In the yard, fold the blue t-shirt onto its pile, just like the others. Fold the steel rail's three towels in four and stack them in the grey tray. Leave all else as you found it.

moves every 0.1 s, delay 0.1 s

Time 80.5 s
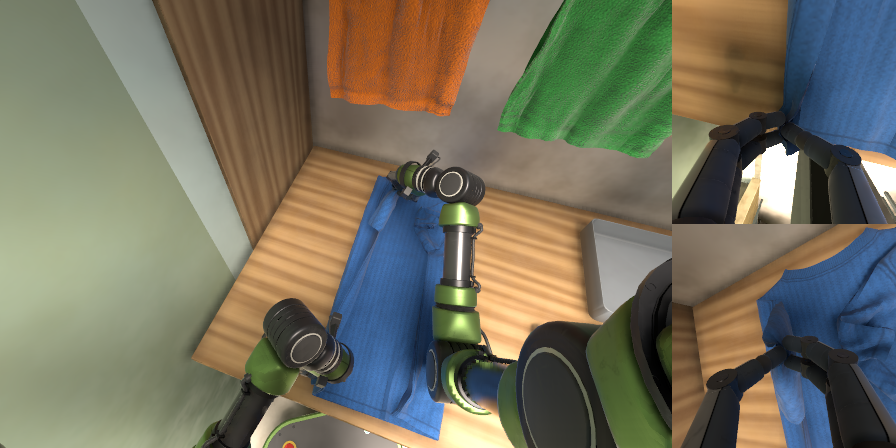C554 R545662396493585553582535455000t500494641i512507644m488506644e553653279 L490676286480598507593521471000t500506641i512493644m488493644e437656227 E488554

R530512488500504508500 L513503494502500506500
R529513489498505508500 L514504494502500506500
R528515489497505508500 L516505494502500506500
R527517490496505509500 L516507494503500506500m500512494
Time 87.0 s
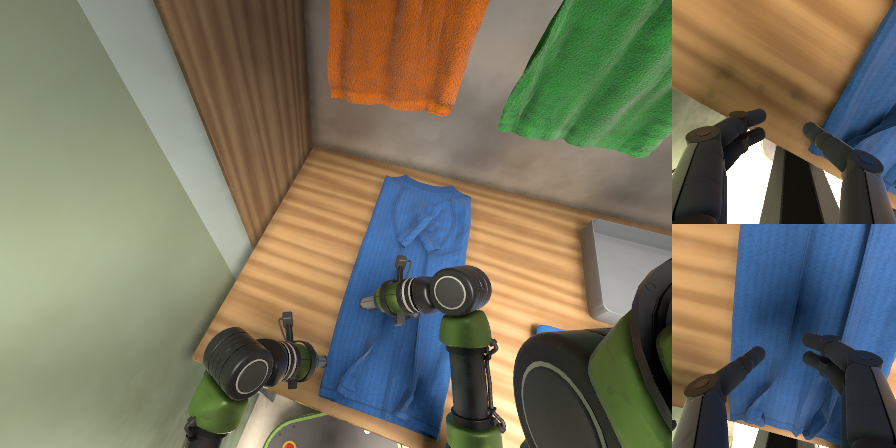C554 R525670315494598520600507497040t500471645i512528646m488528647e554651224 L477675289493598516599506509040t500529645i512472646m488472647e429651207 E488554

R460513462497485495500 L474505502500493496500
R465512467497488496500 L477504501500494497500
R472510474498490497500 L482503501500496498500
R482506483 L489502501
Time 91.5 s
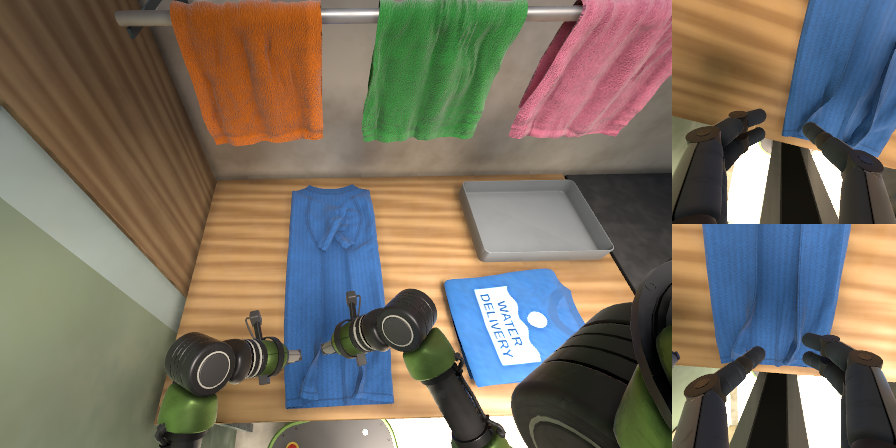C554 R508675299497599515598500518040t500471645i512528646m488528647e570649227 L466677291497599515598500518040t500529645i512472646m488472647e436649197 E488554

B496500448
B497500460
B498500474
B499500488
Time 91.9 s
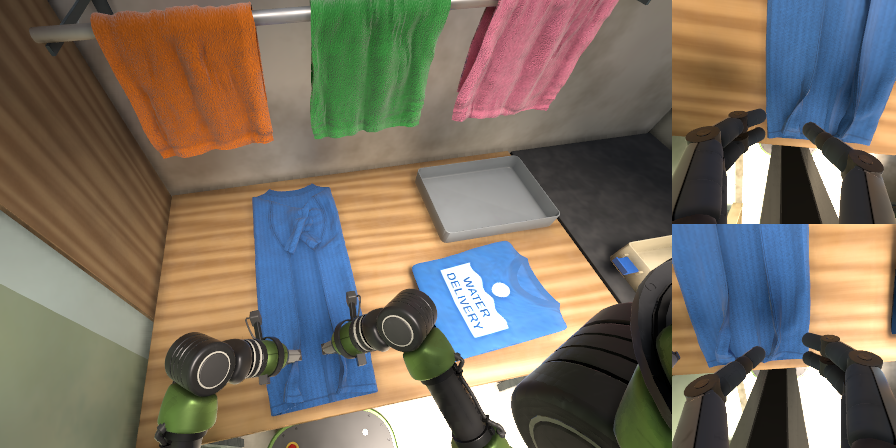C554 R508675299497599515598500518040t500471645i512528646m488528647e570649226 L466677291497599515598500518040t500529645i512472646m488472647e436649198 E488554

hold
hold
B500500500 E501501
E514504
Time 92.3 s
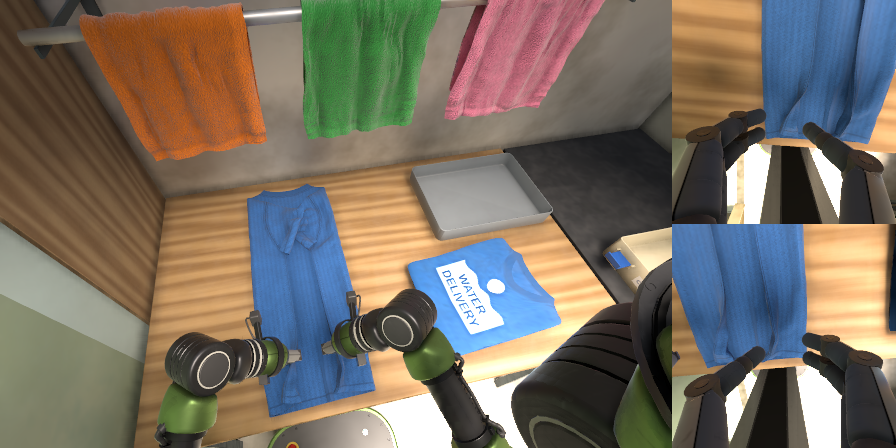C554 R508675299497599515598500518040t500471645i512528646m488528647e570649225 L466677291497599515598500518040t500529645i512472646m488472647e435649199 E488554

E534509
E548512
E544511
hold
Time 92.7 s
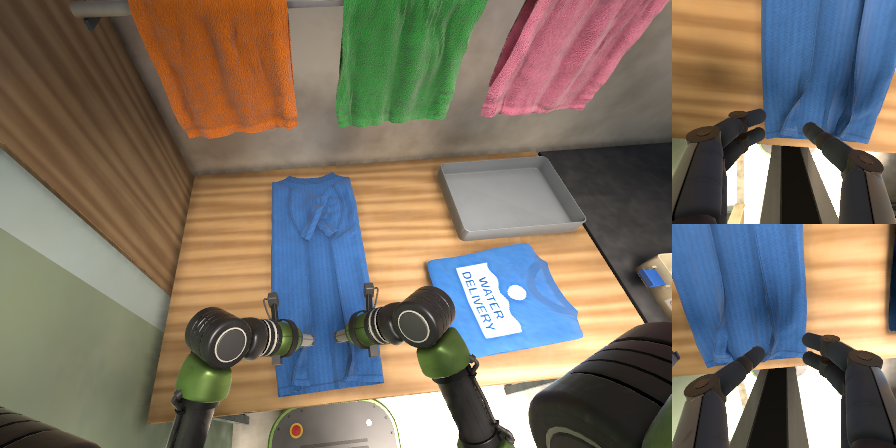C556 R516675297499599515600500505040t500471645i512528646m488528647e568648216 L474677295499599515600500505040t500529645i512472646m488472647e431648208 E496556

hold
hold
hold
hold
hold
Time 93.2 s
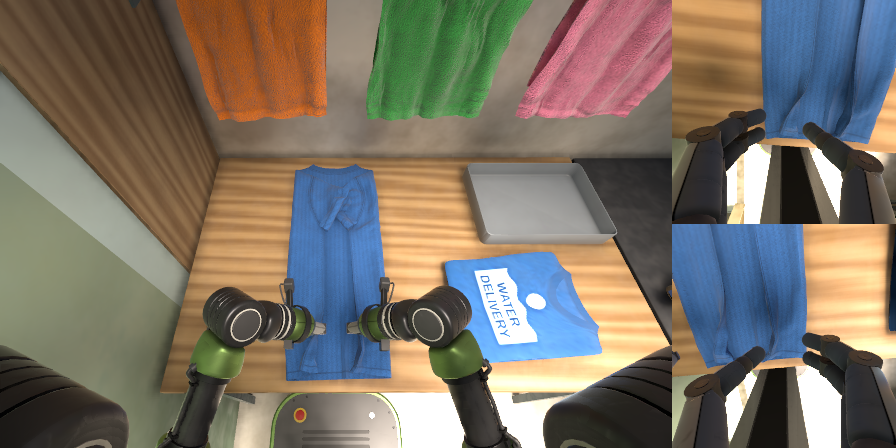C557 R521675296500599515600500498040t500471645i512528646m488528647e567648212 L478677297500599515600500498040t500529645i512472646m488472647e430648213 E500557

R500501499 L500501499
R501505497 L500505497499500500500
R501511494499500500500 L500510494
R502520490497500500500 L500518490497500500500
R503527487496500500500 L500525486496500501500
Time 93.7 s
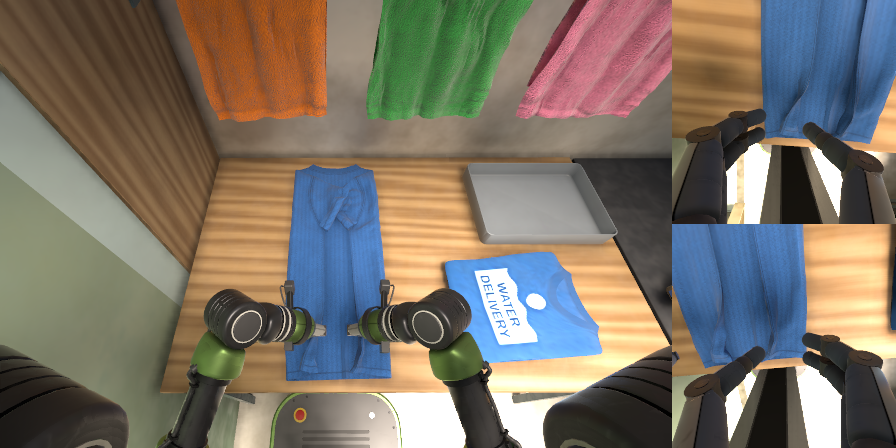C557 R521677295500599514600500498040t500471645i512528646m488528647e567647210 L478678296500599515600500498040t500529645i512472646m488472647e429647212 E500557

R503532485495500500500 L501529484496500501500
R503534484495500499500 L501531483495500501500
R503535484495500499500 L501532483495499500500
R503535485495499499500 L500532484494499500500
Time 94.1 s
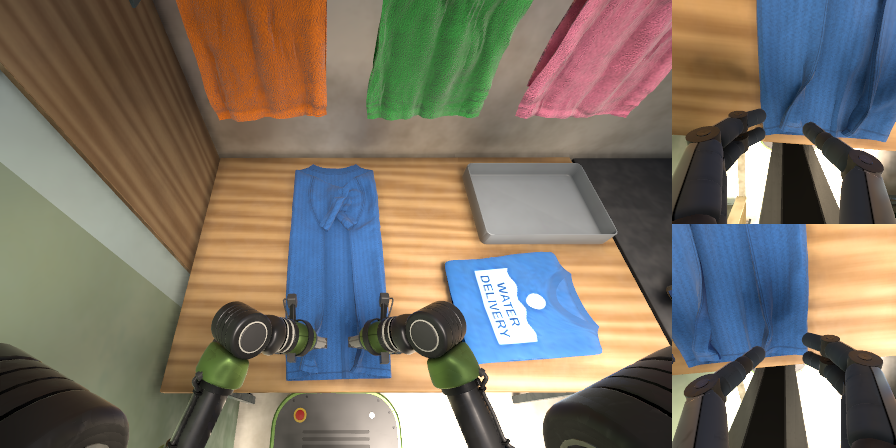C557 R522687291501600509600499498040t500471645i512528646m488528647e569645206 L479688291499600510600501498040t500529645i512472646m488472647e427645209 E500557

R503535487494499500500 L500533485493499501500
R503536489493499500500 L500534488493500501500
R502537493494500500500 L500535492
R501537496 L500535496497500500500
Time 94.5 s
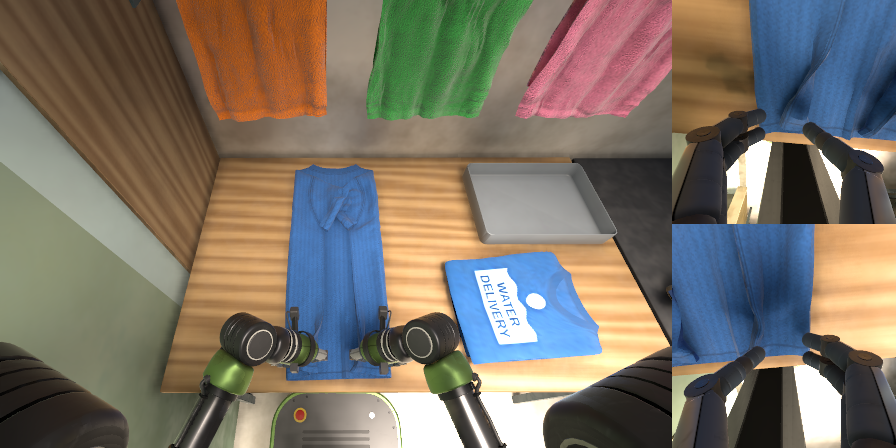C557 R523698286501600502600499499040t500471645i512528646m488528647e569644204 L479699286498600502600502499040t500529645i512472646m488472647e425644208 E500557

R500532499 L500531499
R500525500 L500525499499500500500
R500515500 L500516500
hold
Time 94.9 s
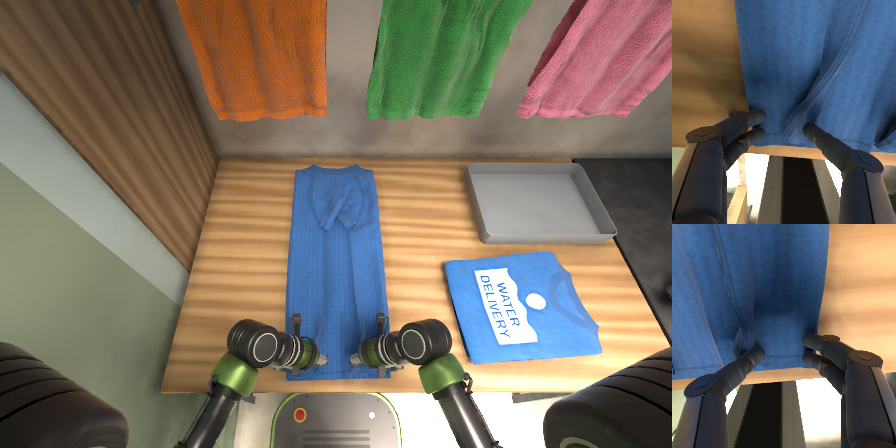C557 R523708286501600500600499499040t500471645i512528646m488528647e569645205 L479708286498600500600502499040t500530645i512472646m488472646e425645208 E500557

hold
Rt500500501 Lt500500501i500499501
Rt500501500i500499500m500498500
Rt500504499i500496499m500496499
Rt500507499i500494499m500494499 Lt500498500i500501500m500501500
R500504500t500507499m500494499 L500504500t500495499i500504500m500504500
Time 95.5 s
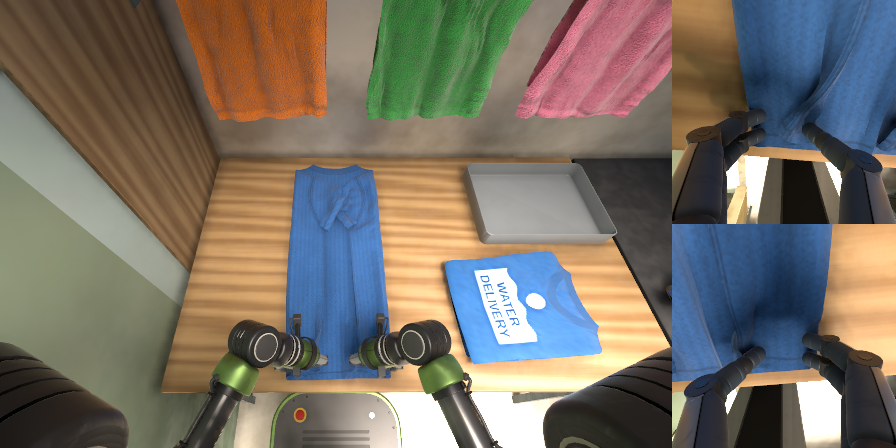C557 R523709286501600500600499499038t500471645i512527646m488527646e569645205 L479709286498600500600502499039t500529645i512472646m488473646e425645209 E500557

R499504500t500510498i500492499m500492499 L501504500t500491498i500507499m500507499
R498503500t500510498i500492499m500492499 L502504500t500488497i500510498m500509498
R498503500t500509498i500492499m500492499 L502504499t500485496i500512497m500512497
R498503500i500494499 L502503499t500489497m500509498
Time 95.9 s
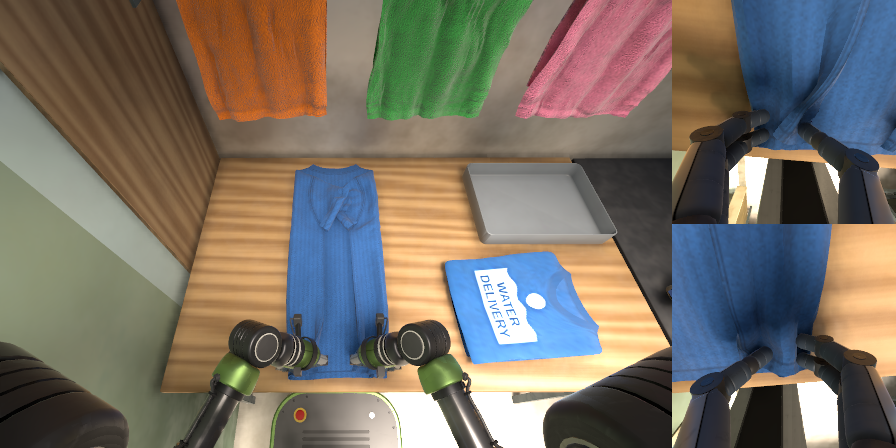C557 R522709286501600500600499499022t500480643i512520645m488519645e569645205 L479709286498600500600502499027t500522644i512478646m488478645e425645209 E500557

R498502499t500504500i500495500m500496500 L502503499t500492498i500507499m500507499
R498502499t500502500i500498500 L502502499t500497500i500504500
R498502499t500503500i500497500m500497500 Lt500497500m500503500
R498502499 L502502500t500498501m500502501
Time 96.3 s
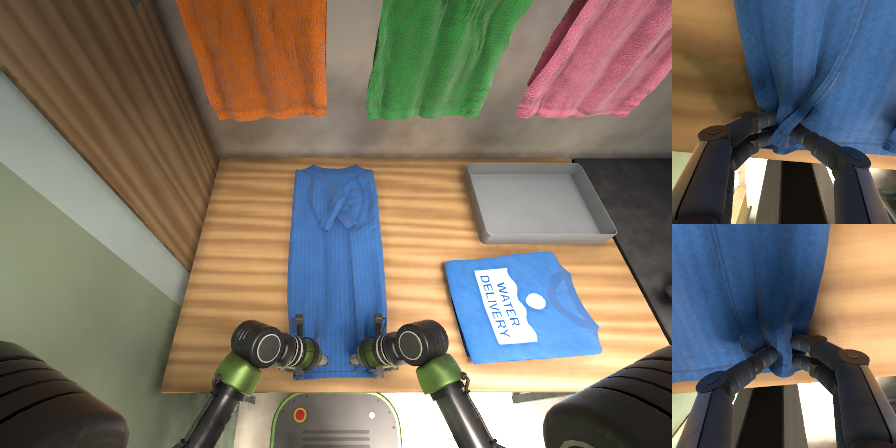C557 R522709286501600500600499499012t500485642i512515644m488515644e570645206 L480709286498600500600502499010t500513642i512486644m488486644e425645209 E500557

R498502499t500505499i500495499m500495499 L502502500t500495499i500505499m500504499
R498502500t500506499i500495499m500495499 L502502500m500505499
R498502500t500510497i500491498m500491498 L502502499t500492497i500508498m500508498
R498502500t500510497i500491498m500491498 L502502499
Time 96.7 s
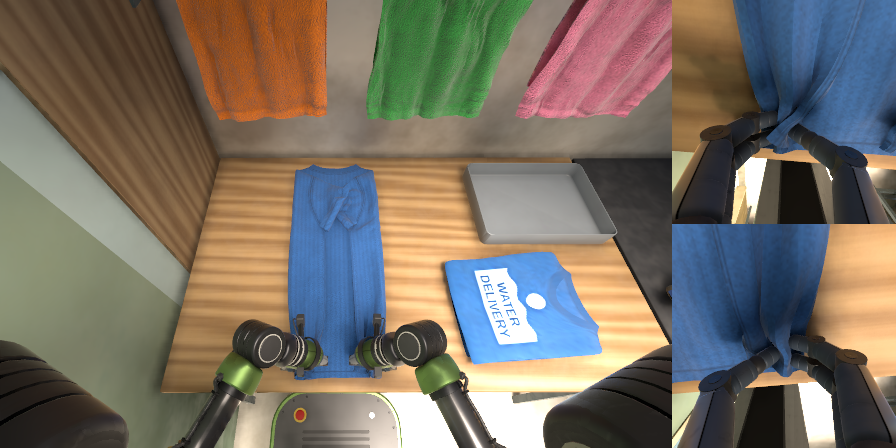C557 R521709286501600500600499499008t500488642i512513644m488512644e570645206 L481709286498600500600502499008t500511642i512487644m488486644e424645210 E500557

R498502499t500513494i500488496m500489496 L503502499t500487494i500512496m500512496
R497502499t500514493i500488495m500488495 Lt500486494i500513496m500513496
Rt500515493i500487495m500487495 L503502500t500486493m500513495
R497502500 L503502500t500486493i500513495
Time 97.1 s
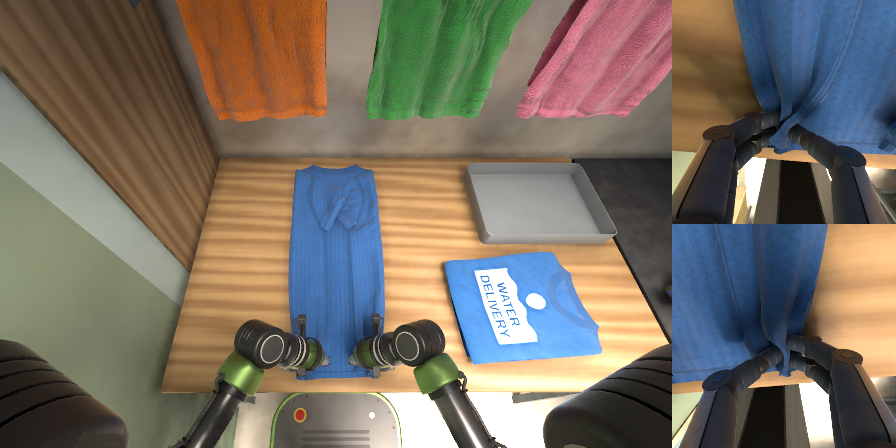C557 R520709286501600500600499499002t500490642i512510644m488510644e571645207 L481709286498600500600502499004t500510642i512488644m488489644e424646211 E500557

Lt500485493m500513495
hold
hold
Li500513495
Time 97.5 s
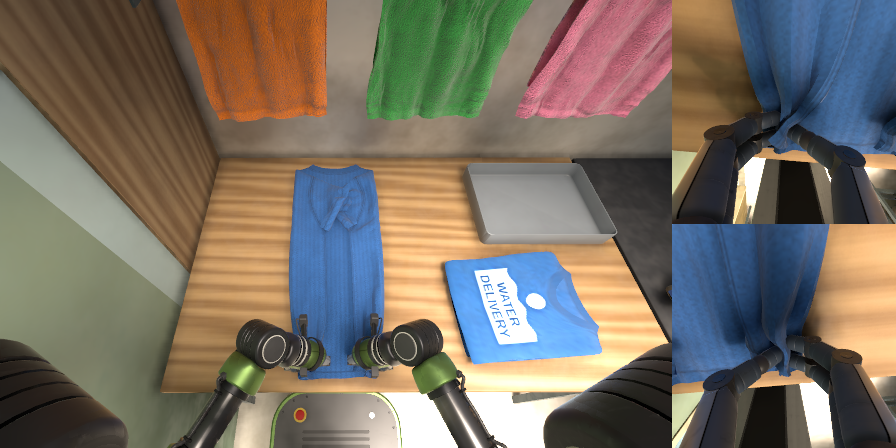C557 R519709286501600500600499499002t500491642i512510644m488510644e571645208 L482709286498600500600502499004t500510642i512489644m488489644e423646211 E500557

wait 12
R499496500 L500496501
R499488501501500500500 L500489502501500499500
R499478504502500501500 L500478506502500499500
R500468508503500501500t500515493m500487495 L499469509503500498500i500513495m500513495
R500463511504500501500 L499463512504500499500
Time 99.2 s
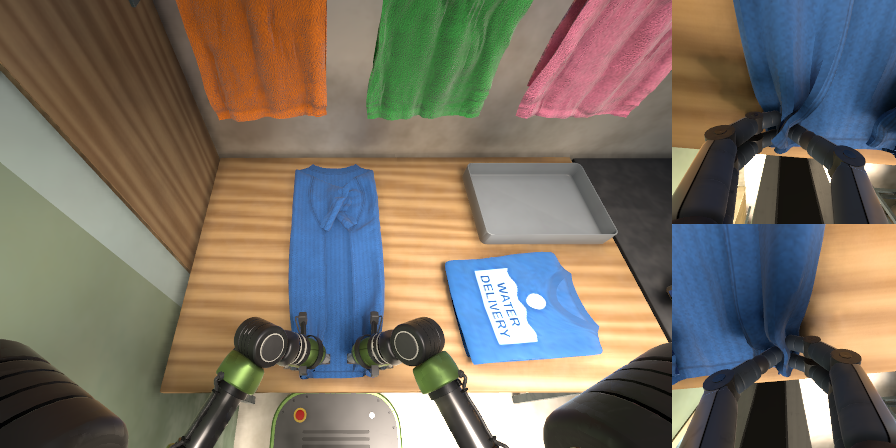C557 R519705287501600501600499499001t500491642i512509644m488510645e571645207 L482705287499600502600501499004t500510642i512489645m488489644e424646211 E500557

R499462514505500501500 L499462514505500499500
R499463516505500501500m500486494 L499462517505500499500
R499464519506500500500i500487494 L499463519506500500500i500513494
R500465521506500500500 L499465522506500500500
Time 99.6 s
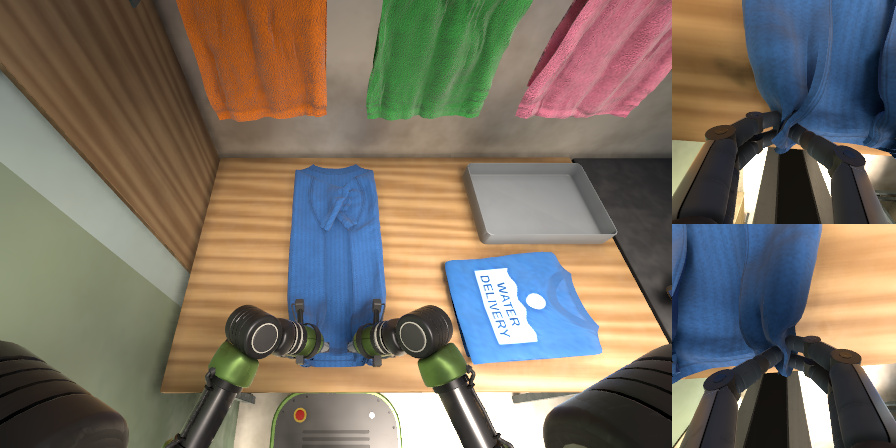C557 R519693291500600507600500499001t500491642i512509644m488509645e570646208 L482693292500600507600500499004t500510642i512489645m488490645e426646211 E500557

R500466523506500500500 L499466523506500500500
R500467524506500500500 L499467524506500500500
R499468526505500500500 L500468525506500500500
R499468527505500500500 L500469527505500500500
